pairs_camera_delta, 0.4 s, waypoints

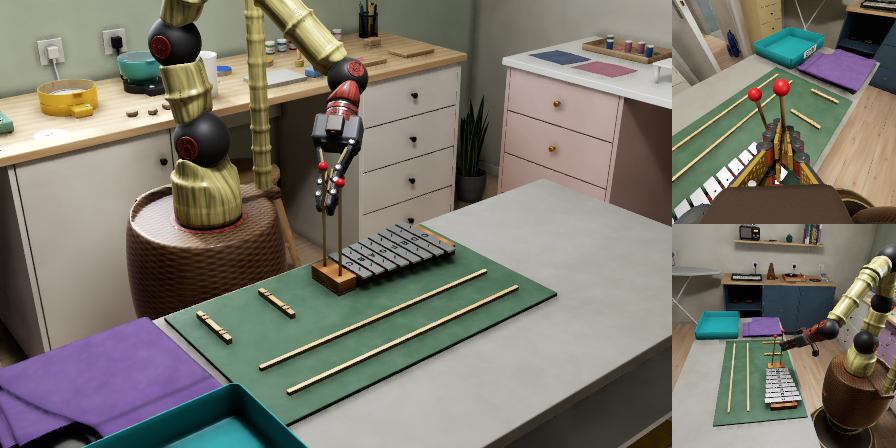R -19 -41 1519, -16 90 -40, -98 -9 19, 5. Base. Camera 789, -1 -90 -44

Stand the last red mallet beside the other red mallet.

position x=+0 y=+7 z=+4 grip=-5 | base forward=+0 left=+0 turn_left=+0.0
